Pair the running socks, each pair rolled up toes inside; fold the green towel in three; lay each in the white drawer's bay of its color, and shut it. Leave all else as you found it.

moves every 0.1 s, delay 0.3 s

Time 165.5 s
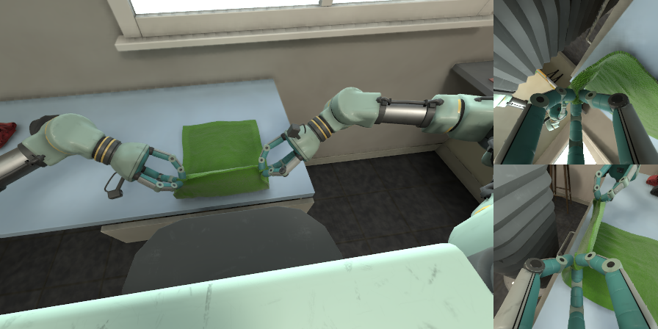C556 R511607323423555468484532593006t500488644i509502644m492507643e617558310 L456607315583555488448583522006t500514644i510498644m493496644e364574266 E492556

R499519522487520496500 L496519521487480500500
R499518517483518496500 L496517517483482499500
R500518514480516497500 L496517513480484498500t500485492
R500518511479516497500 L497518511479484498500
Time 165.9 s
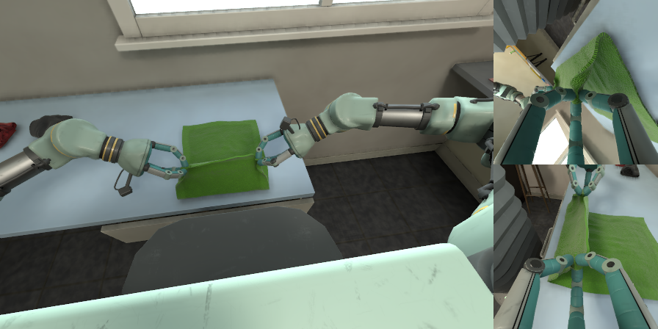C556 R510613334419557485509537593006t500488644i509502644m492507643e616558310 L455613326582557506443582503006t500513644i510498644m492496644e365576266 E492556

R501519510479516497500 L497519509478485498500
R501518508480515497500 L498519507480486498500i476510485m521513484
R501516505483512497500 L498517505482487499500
R501512503488509498500 L498512503487491499500t500485491
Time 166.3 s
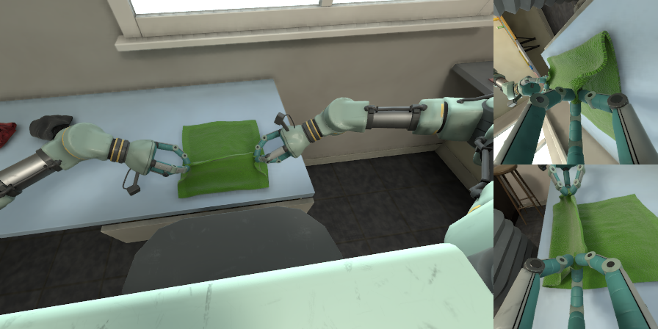C556 R509618339418557489526553581006t500488644i510502644m493507643e614559313 L455618332582557510446581478006t500513644i510498644m492495644e366578268 E492556

R502507501493505498500t500517491 Lt500484491i475510484m521513483
hold
hold
Rm517487487
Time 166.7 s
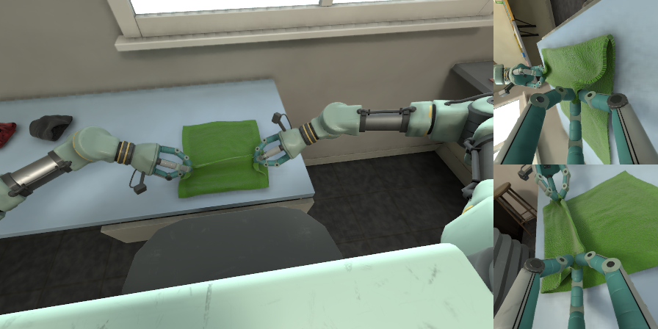C556 R508624342418557489537566565006t500488644i510502644m493507643e611561314 L454624334582557510453576455006t500513644i511498644m493495645e368581269 E492556

Ri477491484
hold
R503498499t500513493i481493488m513489490 Lt500488493i479507488m517511487
R504497499t500505498i491499496m504495498 L497497498t500495498i490501496m506505495
R506495499t500489502i509509502m487504503 L494496498t500510502i508491502m488494501
R509494500t500487502i511511502m486505503 L491494498t500512502i510490503m486493502
R512492500t500486502i513512502m484506503 L488492497t500514502i512488502m486493501
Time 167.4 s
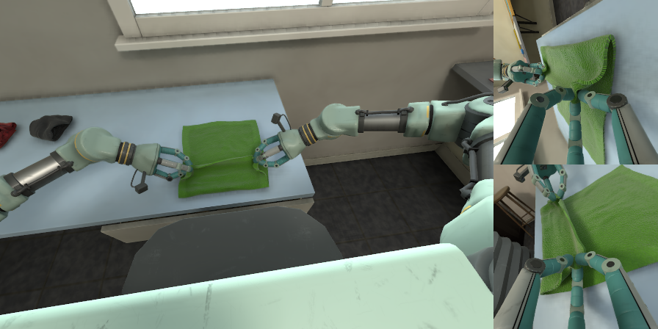C556 R508625342419557489539568562006t500488645i510502644m493507643e611561315 L454624334582557510454575452006t500513644i511498644m493495645e368581269 E492556

R514491500t500485500i516511501m484508501 L486490497t500515501i515489501m484491501
R519489501t500487499i513508500m487507500e512500489 L482488496t500513500i513492500m487493500
R523487501t500491500i509505500e515499486 L478487496
R522482502501500497500 L478483496500500504500
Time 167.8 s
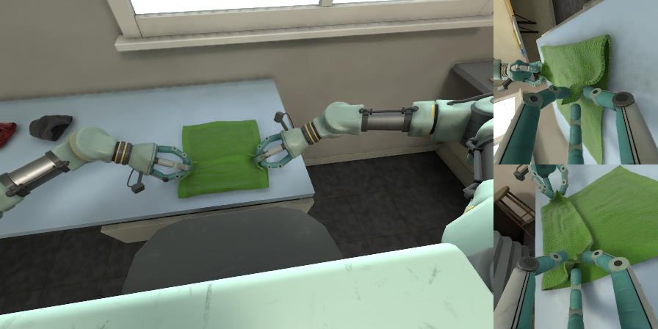C556 R511623342419557489540568562030t500476647i519511646m481511646e613560313 L452623334582557510454575452029t500524647i519489646m481489646e367580268 E492556

R517477502502499493500i501500500m499501500 L484477498500501508500t500501500i501500500m499499500
R508469509503497487500 L490469506500502514500
R502464518504496481500t500501500 L493464517499504520500t500499500
R495467530505496476500 L497467530499504524500
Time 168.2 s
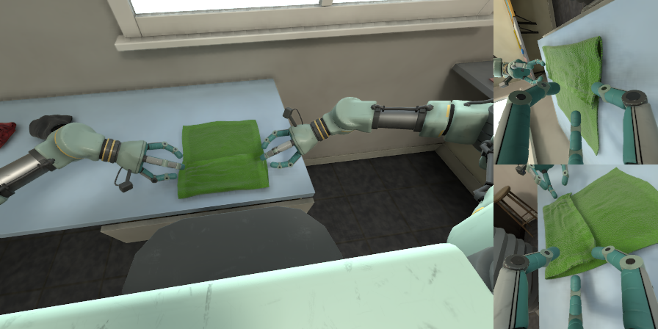C556 R517620343419558489540567562057t500463647i531519647m468518646e617559309 L446620333581558510453574452056t500536647i531482647m469482646e365577265 E492556

R490475541506496474500i499499500m501500500 L499475542499504526500m501501500
R486485548506496473500t500501500 L502484550499504527500
R483491551506495473500 L504491554499504528500t500499500i499500500
R481494552506495473500 L505493555499504528500
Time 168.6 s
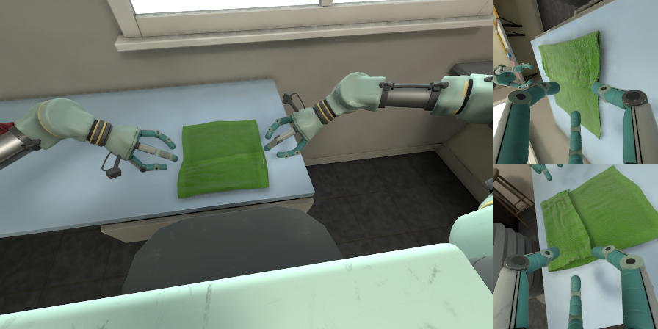C556 R519611347429570489548558566057t500464647i532518647m468518646e614547314 L443611337571571507440565453056t500536647i531482647m469482646e365568272 E492556

R480495551507495473500 L506495555499504528500
R480495551507496473500 L506495555499504528500
R480495551507496473500 L506496555499504528500
R481499551507496473500e410501522 L506499554499504528500
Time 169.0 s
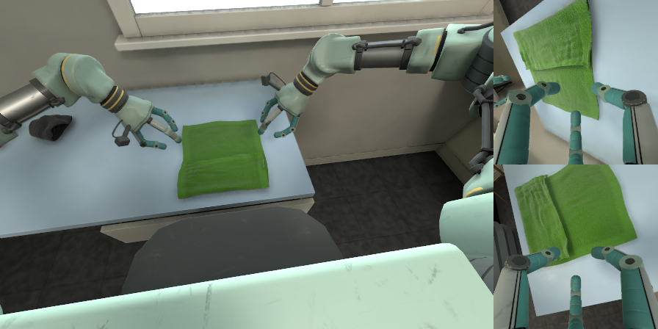C556 R515608362452587491558539571055t500464647i531518647m469518646e596535325 L443608352548587504422545456055t500535647i531482647m469482646e376558291 E492556

R481504550507495473500e407514517 L506504553500504528500
R484511540506496478500e421526513 L505510543500504523500
R488517527504497485500e441530508 L504515530500503516500
R494516513e466527505 L502514515501502509500
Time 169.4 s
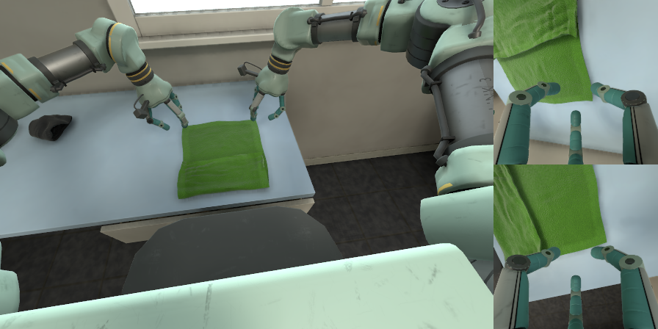C556 R510607378479598495563517576055t500464647i531518647m469518646e571530333 L444608369522598500411520459054t500535647i531482647m469483646e395548308 E492556

R497511504502499496500 L501510505
L500504500501500502500
R500500499501500499500
hold
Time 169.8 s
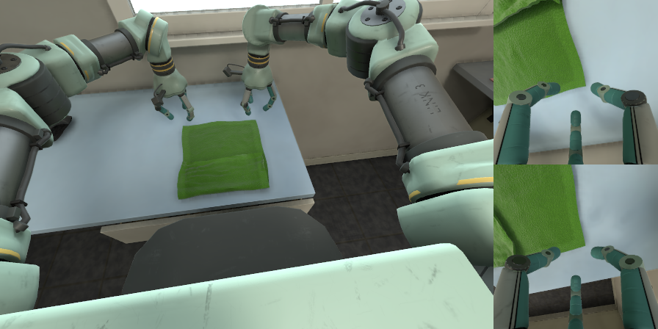C556 R506612389498600499562502579055t500464647i531517647m469518646e552536336 L445612380502600499407501462054t500535647i531482647m469483646e414545316 E492556

R501499499
hold
R500504498 L501504499
R500510498 L500510500
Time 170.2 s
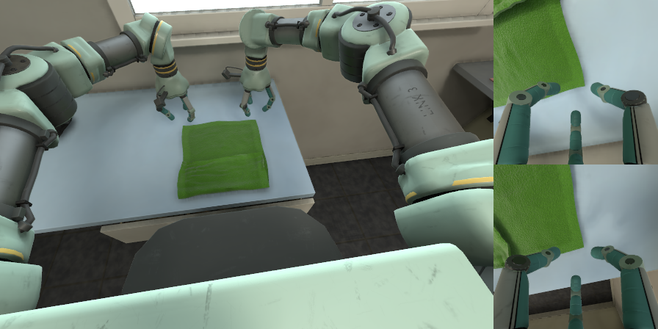C556 R506613390500600500561500579055t500464647i531517647m469518646e551538337 L444613381500600500407500462054t500535647i531482647m469483646e414546317 E492556

R499520497 L500519501
R498528498500499500500 L499528502500499500500
R498534497 L499534502
R498537498 L499538501
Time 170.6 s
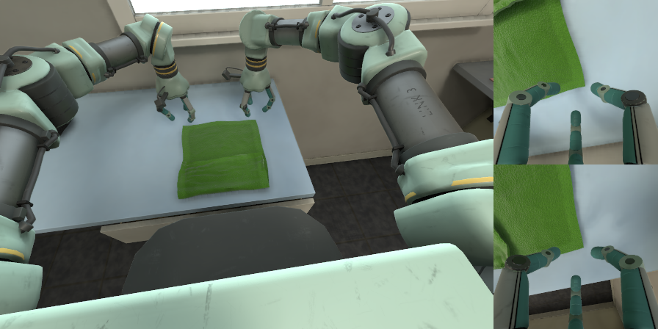C556 R506614390500600500561500579055t500464647i531517647m469518646e550538337 L444614381500600500407500462054t500535647i531482647m469483646e415547317 E492556

R499534498 L499534500
R499528498t500502500i498499500m501499500 L500528499t500498500i499501500m501501500
R500518497t500505500i495498500m504498500 L501519497t500495500i496503500m504502500
R499510495t500506500m505497500 L502509496i495504500
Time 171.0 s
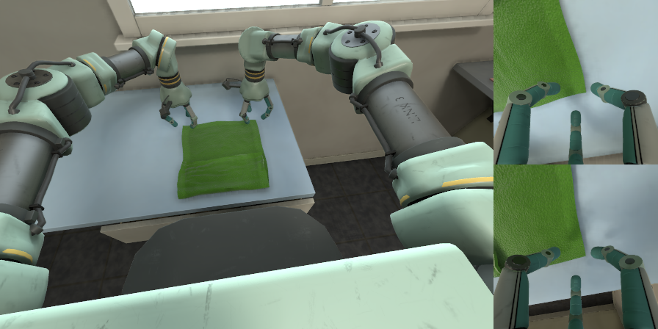C556 R505624389500600499561500579055t500464647i531517647m469518646e549545337 L444624382500600500408500461054t500535647i531482647m469483646e417553318 E492556

R499505495t500505500i496498500m505497500 L503505495t500495500i496502500m504502500
R499505495t500506500i494497500m505497500 L502504496t500494500i496503500m505503500
R498505495t500508500i493496500m507496500 L502504497i491506501m509505500
R498505495t500509497i489493495m511494496 L503504496t500494500m509505500
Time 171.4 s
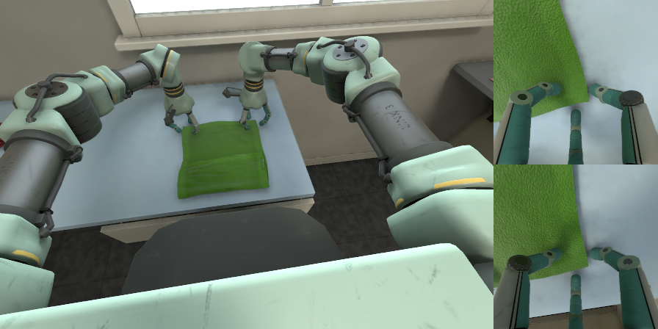C556 R504630389499600499561501579048t500468647i527516647m472517646e548550337 L445630383501600500408500461048t500531647i528484646m472484646e418557318 E492556

R499504495t500516494i479488489m520488490 L503503496t500490500i501500501m510506500
R499504496t500521490i475485484m525485485 L502504496t500492498i495503498m507504497
R499503496t500517493i482489489m518489489 L502504496t500484493i484509492m517510490
R500501496t500513495i487493494m513493493 L503503495t500479489i474515486m524514483
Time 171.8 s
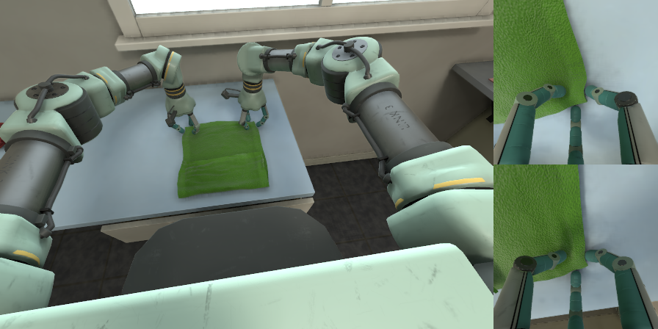C556 R503631389499600499561501580032t500476646i520512646m479512646e547550338 L446630382501600500408501461033t500525647i521488646m480488647e418558319 E492556

R500501495 L502502496t500483491i477514487m520512486
Rt500512495m514493493 Lt500489495i483510490m515507491
Rt500513494i486492492m515492492
Rm515492491 Li483510490
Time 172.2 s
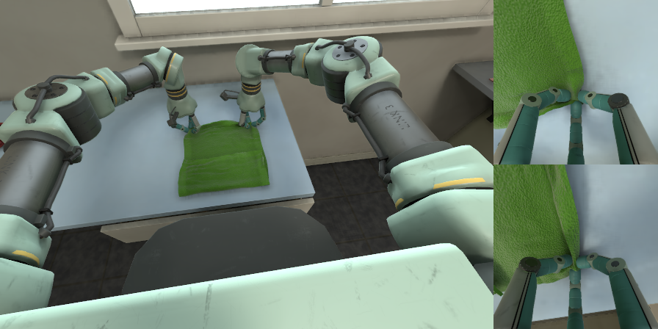C556 R503631387500600499561501579007t500486642i508504639m490505640e548549337 L447631381501600500408500461004t500509641i511493641m493497640e418558318 E492556

Rt500514493i485492491m516492491 Lt500489494m516507490
Li482511489
R501498497500497501500i484491491m516491490 L500497497500503498500t500488493m517508489
R502493497500492504500t500514493 L500491496501507496500
R502487496499487507500 L499484495501513493500
R503480494500482510500t500515492 L499478494503518491500t500487493
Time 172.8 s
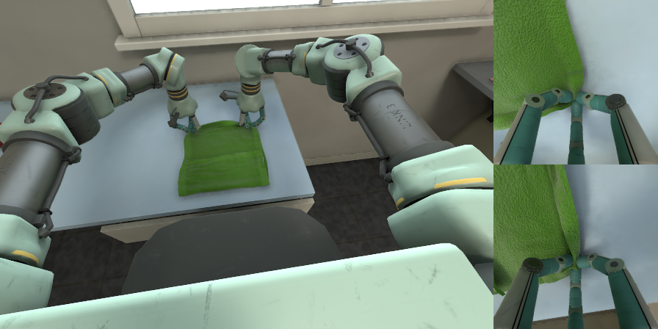C556 R502631387500600500561500579006t500487643i508504641m491505641e548549337 L447631381500600500408500461003t500509642i511493642m493498641e417558318 E492556

R503475492500479512500t500516491i483491489m517491489 L499473493504521489500i482511488
R504473491501477513500m518491489e529494499 L500473491504522488500
R503478493501481510500 L500478492504518490500i481512488m517507489
R502486495501488507500 L500486494
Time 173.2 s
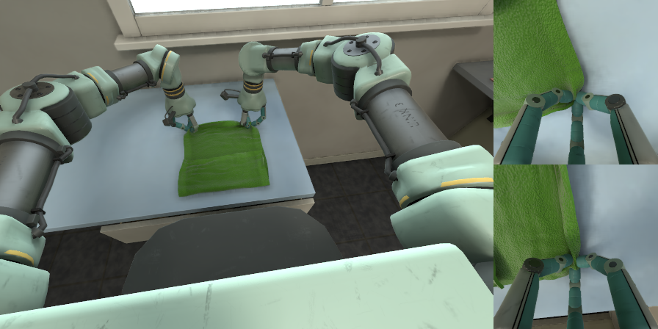C556 R502629386494600499552504585006t500486644i508504641m490504642e553548337 L447628380506600501404506471002t500508642i510493643m493499641e413556316 E492556

Rt500517491 L500493496501506497500
R501497498 Lt500487492i481513487m518507488
hold
hold
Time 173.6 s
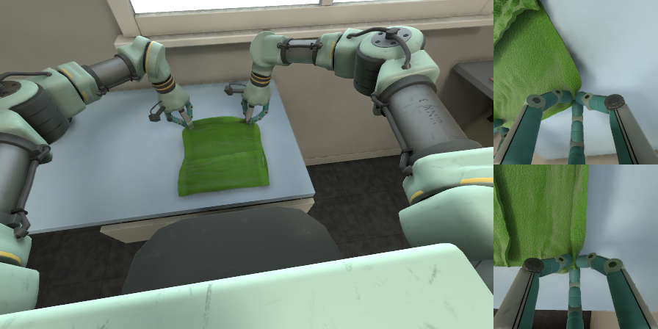C556 R503622384483599498533508594006t500486644i508503641m490503642e561545337 L447621378517599502402517491002t500508643i510493643m493500642e406554313 E492556

Rt500517490
hold
hold
R502498498
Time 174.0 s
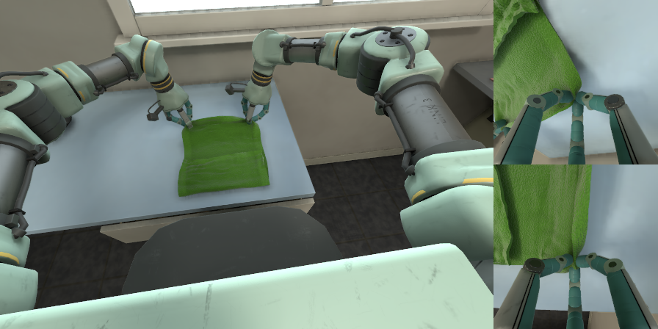C556 R503621384482598497531508595006t500487645i508503642m490504642e562545336 L447621378518598502402518493002t500508643i510493643m493500642e405554313 E492556

hold
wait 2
R502492496501493504500 L500492495502507496500
R502486493502486508500 L500486492504514493500
R503482490503480511500 L500481489506519489500
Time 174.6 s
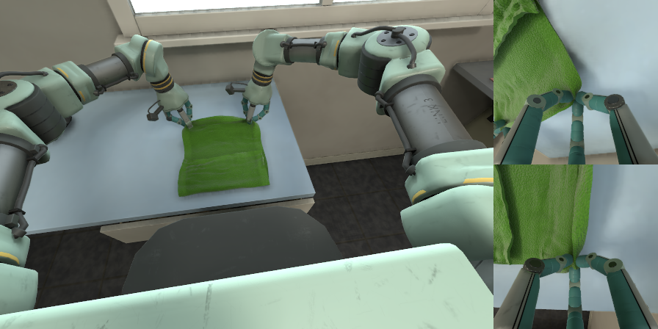C556 R503621383482598497531508595006t500487645i508503642m490504642e563545336 L447621378518598502402518493002t500508643i510493643m493500642e405554313 E492556

R503480488504478513500 L500479487508522488500
R504481487505477514500m519491488 L500480486509522488500
R504481485505477514500 L500481484510523488500
R504482483506477514500 L501481482510522488500
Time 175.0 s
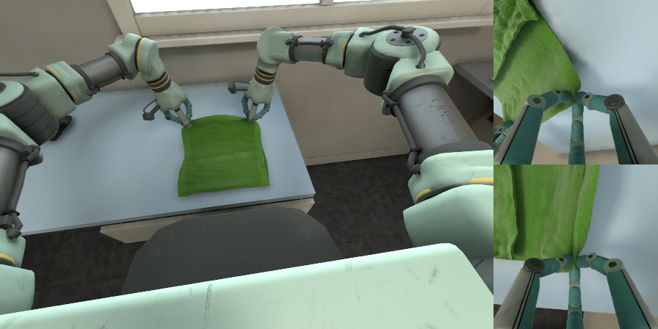C556 R503619382477597497521508597006t500487645i508503642m490504642e567545336 L448618376523597503403523504002t500508643i510493643m493500642e402553311 E492556

R504482481507478514500i482491488 L501481480511522488500
R505482479508478515500 L501481478511522488500
R505482478509479515500 L502482476512522488500
R505483476509479515500 L502483475513521489500
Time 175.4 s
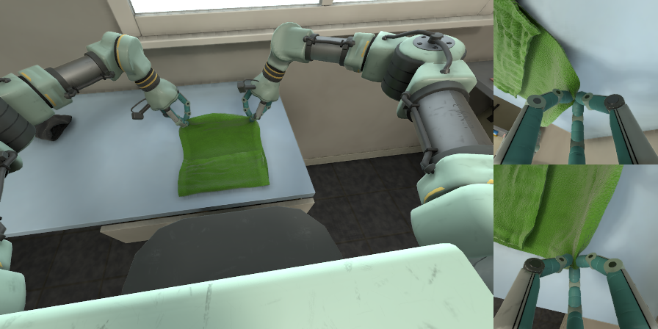C556 R504613378464593495496504600006t500487645i508503642m490503642e577547334 L448613372536593505410533529002t500508643i509492643m493500642e394554306 E492556

R505484475510479515500 L502484474514520489500
R505486475510480515500i482491488 L502486474515520489500
R506488475511480515500 L502488473515520489500
R506490475512481515500 L502489474516519489500
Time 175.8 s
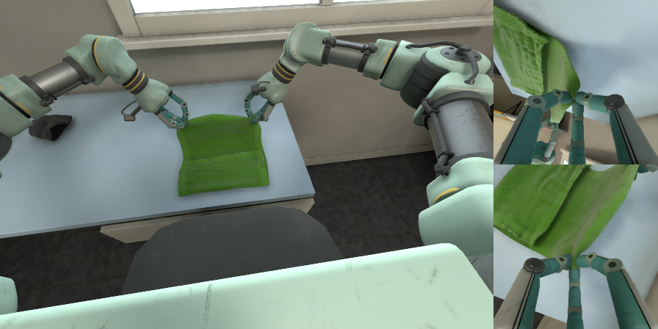C556 R505608372452587493474493596006t500487645i508503642m490503642e587550330 L449607366549587506424539552002t500508643i509492643m493500642e386556300 E492556

R506492476513481515500 L502492474516519489500
R505495476513482515500 L502494476517518489500t500486492
R505497477514482515500 L501497476517518489500
R505500478514483515500 L501500477518517489500
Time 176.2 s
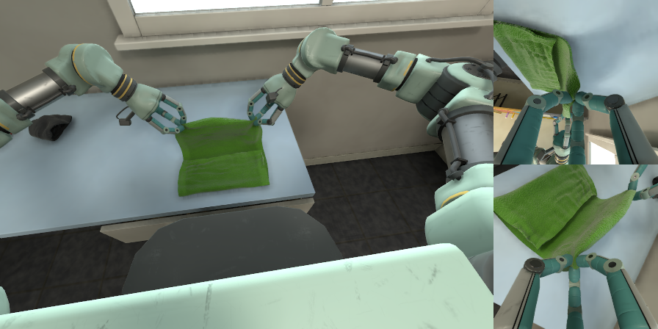C556 R506604365440580491457477587006t500487645i508504642m490503642e596555326 L450603358560580508441537572002t500508643i509491643m492500642e378559293 E492556

R505501479515483516500 L501501478519517489500i482515486m520506487
R505503479516484516500e517525481 L501503478519516489500
R505504479516485516500e516523481 L502504478520515489500
R505506479518485513500e514521482 L502506477520515492500
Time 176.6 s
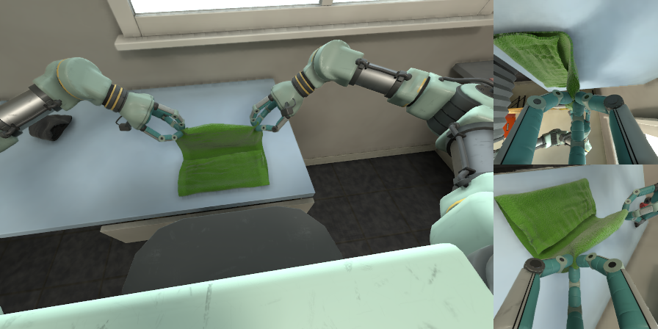C556 R507603358430571490447458573006t500487645i508504642m490503642e603562320 L451602351570571509460528587002t500507643i508491643m492500642e373564286 E492556

R505507478519484510500i481490487 L502507477521515495500
R504508478520484507500 L502509477521516498500m520506487
R504509478521484505500t500517491 L502509477522516501500
R504510479521484504500 L502510478522516502500
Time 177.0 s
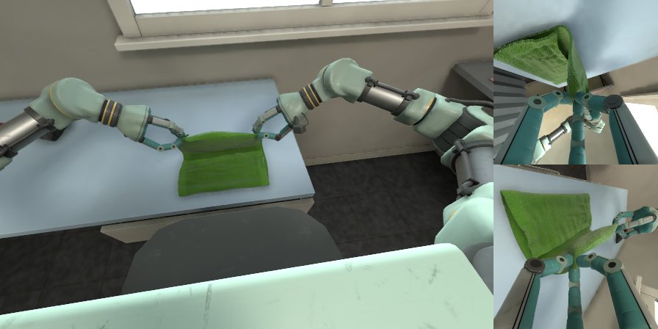C556 R508604352421561489445438556005t500487645i508504643m490503642e609569314 L452603345579560510478512597002t500507643i508491643m492501642e369570278 E492556

R504511479522484504500 L502511479522516503500
R504511480522484504500t500517490m521491487 L501512480522516503500
R504512481522484503500i481489486 L502512481522516503500
R504513483522484503500t500517490 L501514482522515503500
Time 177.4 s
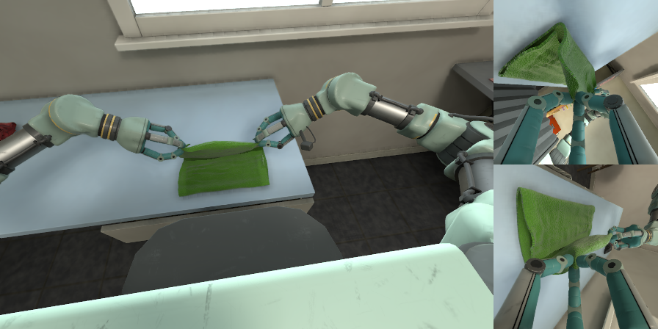C556 R508607346419558488442425531005t500488645i508505643m489503643e612574310 L453606339581557510494490599002t500508643i507491643m492501642e367573273 E492556

R503515483522484503500 L501516482522515503500
R503518484522484503500 L501519483522515503500t500485491
R503519485522485503500i481488486 L501520484522516503500
R504522486522485503500 L501522485522516504500m521505487
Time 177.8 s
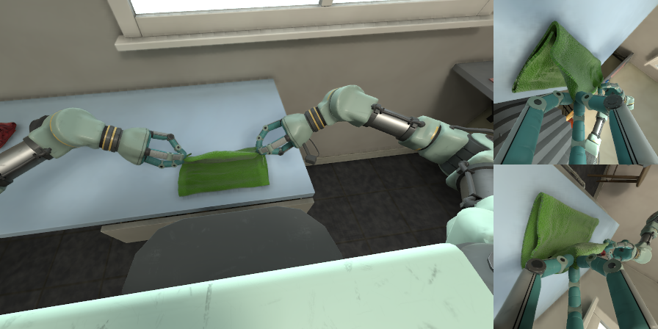C556 R509610340419557488442419503005t500488645i507505643m489503643e614578306 L454610333581557510511468594002t500508643i507491643m492502642e366575269 E492556

R504522486522485503500 L501523486522516504500
R503521488520486503500 L500522487520514503500
R503518490517488502500t500518490 L500519490517511502500
R502512494511492501500 L499513493511507502500
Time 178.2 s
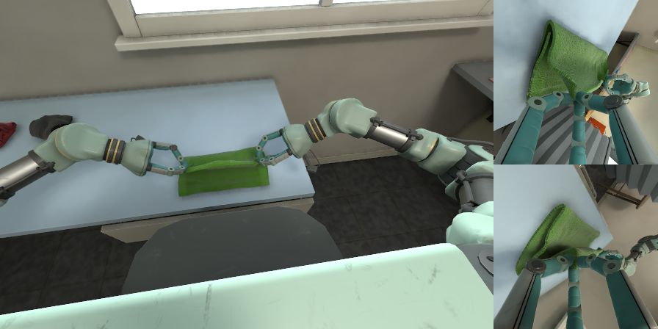C556 R510616336419557488447419475005t500488645i507505643m489503643e615583302 L454616328582557510526448581002t500508643i506490643m492502642e365577265 E492556

hold
Rt500518489m523491486 L498503498502502501500
Ri481487485
hold
